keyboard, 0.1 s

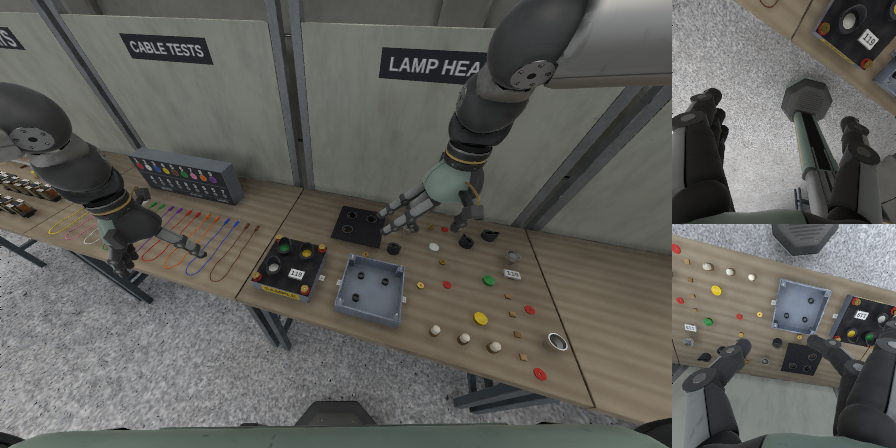R 197 331 310, 0 100 0, -100 0 -1, 63, tips 0 -47 145, 23 103 129, 0 34 147, -23 103 129. L -381 413 288, 1 100 -1, 98 -1 18, 126, tips 0 76 145, 23 -74 147, 0 -74 147, -23 -74 147. Base. Camera 802, 0 73 69, 100 0 0

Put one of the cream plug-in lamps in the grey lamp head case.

R> x11 thumb 0 2 0 middle 0 -1 0
